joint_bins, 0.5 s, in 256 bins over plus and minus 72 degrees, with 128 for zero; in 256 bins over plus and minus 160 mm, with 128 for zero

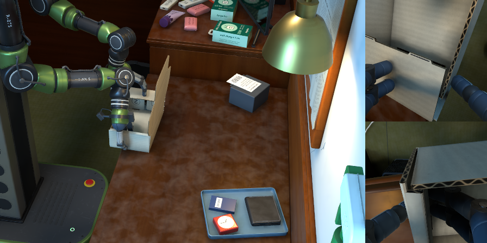R joints -33 -7 84 -35 -98 -48, 374 -115 720, 14 0 -99, 6 100 1, 8, tips 0 -15 143, 12 10 145, -12 10 145. L joints -25 -17 104 7 -99 29, 354 111 769, 44 2 -90, -90 -7 -44, 66, tips 0 37 145, 12 -46 146, -12 -44 146. Torso joints 685. Base. Camera 697 -1549 1955, -7 79 -61, 99 12 4

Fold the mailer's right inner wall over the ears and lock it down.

128 128 129 128 127 128 25 128 128 128 128 132 128 128 132 128 128 128 128 128 128 128 102 128 128 128 128 128 128 128 128 128 128 128 128 128
